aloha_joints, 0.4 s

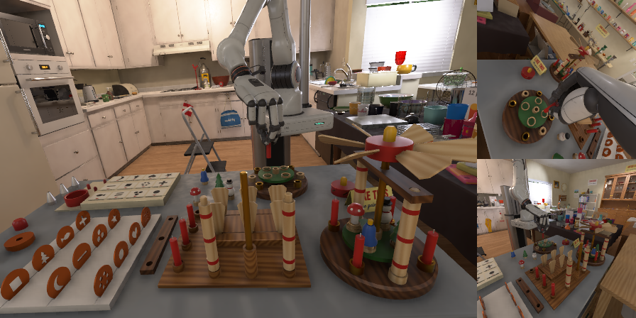R joints 47 10 123 43 52 -123, 481 -248 166, 5 0 -100, 94 34 5, 1, tips 22 54 176, 34 79 178, 8 74 178, -14 61 79, -31 59 72. Torso joints 540. Base. Camera 1154 -481 371, -92 19 -35, 23 97 -8
[0.825, 0.173, 2.149, 0.754, 0.905, -2.144, 0.01, 0.022, 0.054, 0.176, 0.034, 0.079, 0.178, 0.008, 0.074, 0.178, -0.014, 0.061, 0.079, -0.031, 0.059, 0.072, 0.540, 0.000, 0.000, 0.000]

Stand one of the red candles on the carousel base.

[0.762, 0.117, 2.304, 0.733, 0.984, -2.356, 0.00, 0.022, 0.065, 0.173, 0.032, 0.073, 0.176, 0.009, 0.070, 0.176, -0.014, 0.062, 0.079, -0.030, 0.059, 0.072, 0.540, 0.000, 0.000, 0.000]
